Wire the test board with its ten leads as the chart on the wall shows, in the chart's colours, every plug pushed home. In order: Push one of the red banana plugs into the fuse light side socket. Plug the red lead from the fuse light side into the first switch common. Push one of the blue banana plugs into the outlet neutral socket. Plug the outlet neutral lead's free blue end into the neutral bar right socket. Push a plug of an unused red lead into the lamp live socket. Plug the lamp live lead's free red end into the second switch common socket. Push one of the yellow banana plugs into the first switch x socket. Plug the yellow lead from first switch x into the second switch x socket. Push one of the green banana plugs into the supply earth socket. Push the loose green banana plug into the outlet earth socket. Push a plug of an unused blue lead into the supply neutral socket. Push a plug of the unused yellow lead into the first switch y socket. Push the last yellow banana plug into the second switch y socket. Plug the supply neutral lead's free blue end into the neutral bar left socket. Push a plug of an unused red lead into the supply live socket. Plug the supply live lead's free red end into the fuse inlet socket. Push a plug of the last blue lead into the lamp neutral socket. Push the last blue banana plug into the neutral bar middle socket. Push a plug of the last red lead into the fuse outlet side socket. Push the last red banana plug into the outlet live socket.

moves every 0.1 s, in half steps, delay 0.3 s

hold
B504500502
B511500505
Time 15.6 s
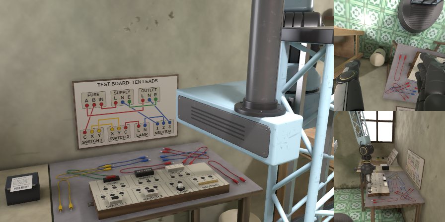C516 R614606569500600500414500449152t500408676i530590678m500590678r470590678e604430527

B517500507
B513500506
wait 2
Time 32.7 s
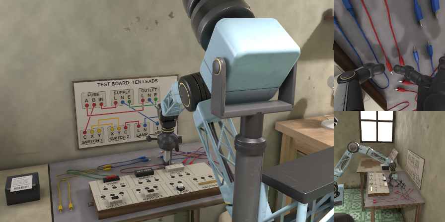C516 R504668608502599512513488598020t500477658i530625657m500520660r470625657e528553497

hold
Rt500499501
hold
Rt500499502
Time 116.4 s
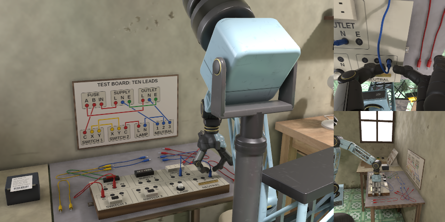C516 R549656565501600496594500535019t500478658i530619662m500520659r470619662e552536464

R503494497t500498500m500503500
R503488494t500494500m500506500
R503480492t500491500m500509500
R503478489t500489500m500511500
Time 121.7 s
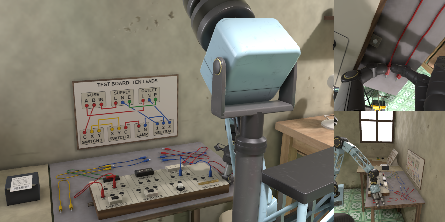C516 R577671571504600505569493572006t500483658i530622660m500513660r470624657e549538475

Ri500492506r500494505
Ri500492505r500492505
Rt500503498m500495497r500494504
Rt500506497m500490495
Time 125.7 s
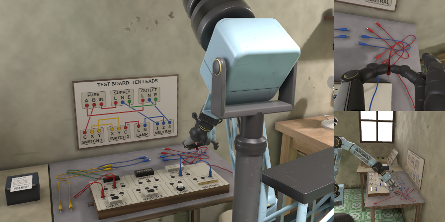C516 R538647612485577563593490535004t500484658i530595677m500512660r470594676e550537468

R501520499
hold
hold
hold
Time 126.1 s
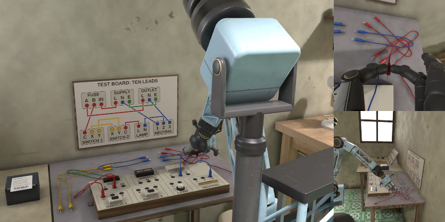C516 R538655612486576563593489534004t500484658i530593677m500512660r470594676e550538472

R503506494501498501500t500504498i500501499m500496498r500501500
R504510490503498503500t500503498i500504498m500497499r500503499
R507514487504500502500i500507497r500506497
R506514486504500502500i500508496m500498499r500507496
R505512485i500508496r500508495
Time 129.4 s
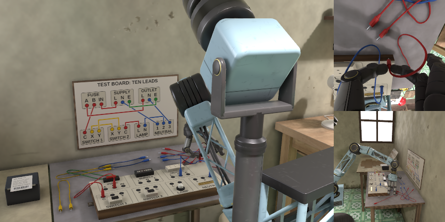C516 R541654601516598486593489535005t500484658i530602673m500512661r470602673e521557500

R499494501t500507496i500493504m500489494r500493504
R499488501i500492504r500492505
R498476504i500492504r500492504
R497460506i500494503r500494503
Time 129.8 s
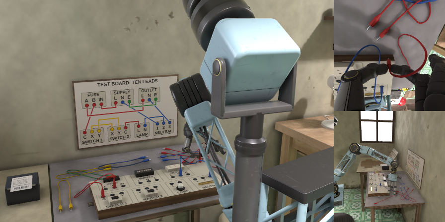C516 R541654601516598486593490535005t500484658i530607670m500512661r470608670e521557500

R497442506r500496502
R496428498
R489428483
R480438464501500501500t500508496i500499501m500487493r500498500
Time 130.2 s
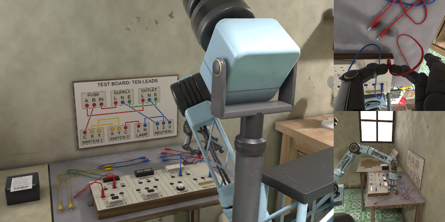C516 R541649602516598486593489535005t500484658i530598675m500512661r470598675e522557499

R466458444503500503500t500510495m500484491
R458474430503500503500t500508496i500498501m500487493r500498501
R453488421503500503500t500507496m500488493
R451494420504500504500
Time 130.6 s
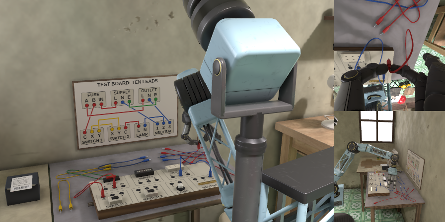C516 R538635598516598487593490535004t500484658i530596676m500512661r470595676e526551491

R453498418506500506500t500508495m500487492r500501500e551458424
R453500418506500506500t500509494m500484490e575458434
R453500418504498504500t500508495m500486491r500499500e585464441
R451498420504498504500t500509494m500484490r500499500e579472447
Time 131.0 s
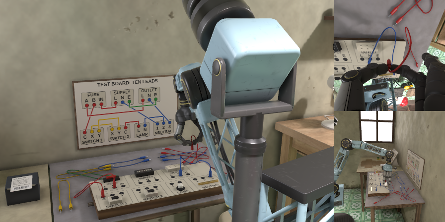C516 R530633584514599490593491535004t500485658i530594677m500512661r470594677e530545478

R450500418503500506500t500511493m500482488e568478449
R451502420504500507500t500512492m500480486e561482453
R455510424t500514492m500478485e552486459
R458518430503500503500t500514491m500477484
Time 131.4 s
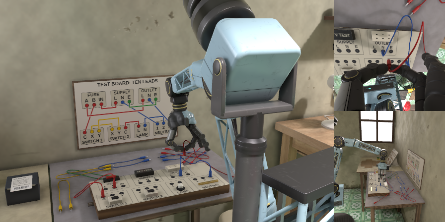C516 R520633568511599494593492535004t500485658i530594677m500512661r470594677e545537465

R469530447t500511493i500499500m500481488r500499500
R480536467500500503500t500512492m500480486
R490542487t500513492i500501500m500479486r500501500
R499544496t500512492i500501500r500501500
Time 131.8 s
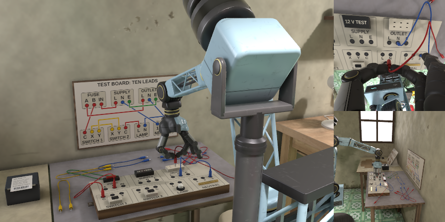C516 R509636552508600497594494535004t500485658i530594677m500512661r470594677e556534456

R500542500t500510494m500482489
R501534499t500507496i500498501m500488493r500498501
R500520500i500499500r500499500
R500508500
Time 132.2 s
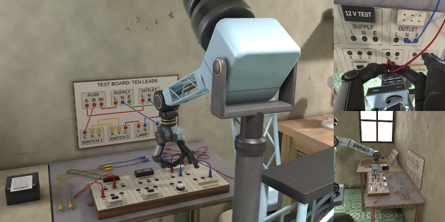C516 R508643549507600497594495535004t500485658i530594677m500512661r470594677e555534456

Ri500501499r500501499
hold
hold
R500504500501500501500
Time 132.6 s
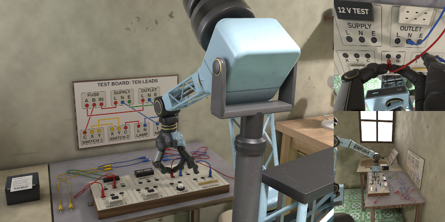C516 R508648549507600496594495535004t500485658i530593677m500512661r470593677e553535458

R500508500
R501512499501500504500
R500512500
R501510501
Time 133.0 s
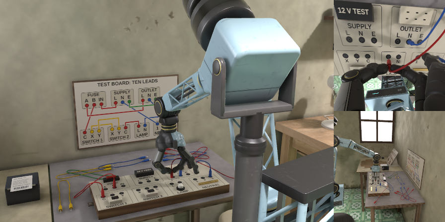C516 R508648549506600497594495535004t500485658i530594676m500512661r470594676e554535458

R501510501
R501510499
R501508499
R500508500
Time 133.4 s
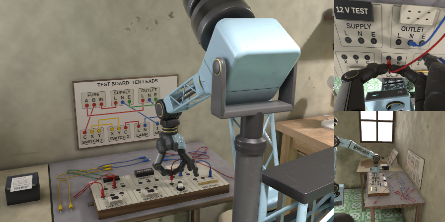C516 R508651549505600497594496535004t500485658i530594676m500512661r470594676e554535458

R500508500
hold
R500504500t500508495i500501500m500485491r500501500
Rt500510494m500483489
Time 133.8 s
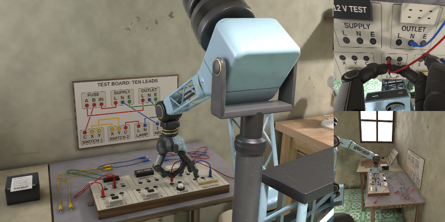C516 R508652549505600497594496535004t500485658i530594676m500512661r470594676e553535458

Rt500511494m500481488
Rt500512492m500479486
R500504500t500514491m500476483
R500508500
R500512500
R500514500
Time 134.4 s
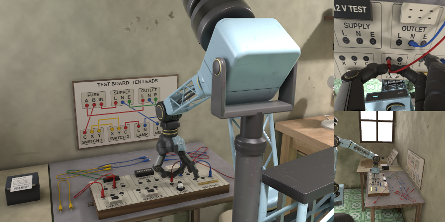C516 R508653549505600497594497535004t500485658i530595676m500512661r470595676e553535458

R500514500
R501516499
R500518500
R500518500
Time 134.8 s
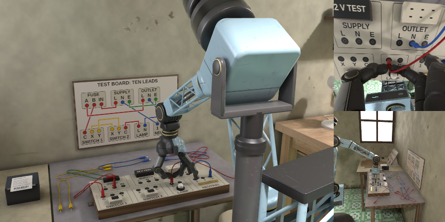C516 R508654549505600498594497535004t500485658i530595676m500512661r470595676e552535459

R500516500
hold
hold
R500504500
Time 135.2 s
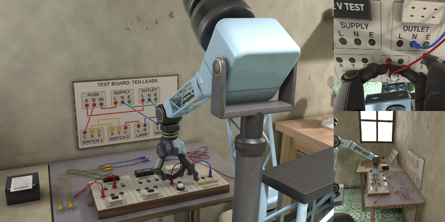C516 R508656549505600498594497535005t500485658i530595676m500512661r470595676e552535459

R500500500t500511494m500481489
R500498500t500504498m500493497
Rt500499500m500500499
Rm500501500
Rt500499500m500502500
Rt500498500
Rt500496500i500511494m500505500r500511494
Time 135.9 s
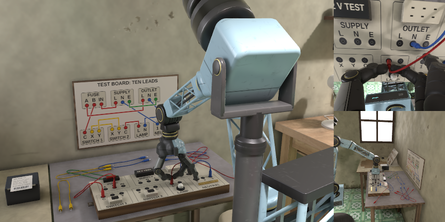C516 R508655549505600497594496535005t500484658i530595676m500512661r470595676e552535459

Rt500493500i500519490m500507500r500519489
Rt500495500i500522486m500506499r500520488
Ri500515490r500517488
Ri500509492r500511492
Ri500510492r500508494
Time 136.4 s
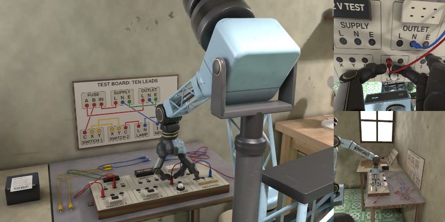C516 R508655549505600497594496535013t500480658i530606671m500517661r470605671e552535459

Ri500509492
Ri500505496
Ri500504496
Ri500502498
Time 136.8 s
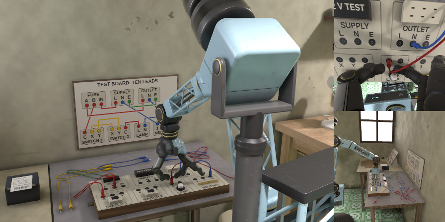C516 R508655549505600497594496535020t500477658i530620661m500520660r470624658e552535459

hold
hold
R501496499t500497500m500504500
R503490494t500493500m500507500
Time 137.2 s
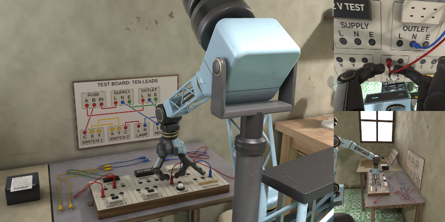C516 R508655549505600497594496535020t500477658i530625657m500520660r470624657e552535459

R503482492t500490500m500510500
R504478490t500489500m500511500
R505472487t500488505m500511505
R506470486t500490508m500510509
R506468483
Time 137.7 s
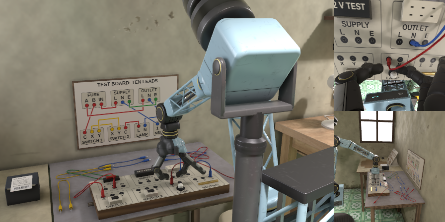C516 R508654548505600497594496535032t500472658i530625657m500527660r470624657e553535458

R508468482t500499502m500497496
R510462485500498500500t500508493m500492492
R516456491500496500500t500512492m500490493
R534456507500490500500t500511494m500490498
